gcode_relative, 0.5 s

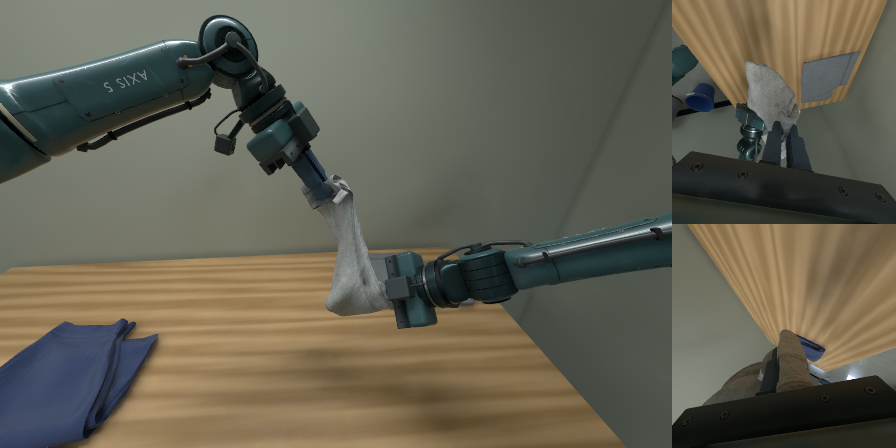R 461 -80 1016, 41 73 -55, -77 -5 -64, 4. L 505 -18 1213, 7 -54 -84, 91 -32 27, 8. Base. Head -5 28. Camera 120 -7 1350, 88 -7 -46, -8 -100 0

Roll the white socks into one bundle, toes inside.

T1 G91 G1 X0.2 Y-0.3 Z-0.2 A-21.8 B-24.3 C26.1 S0.0
T2 G91 G1 X-1.2 Y-1.7 Z-11.2 A-1.8 B1.4 C-1.1 S5.0
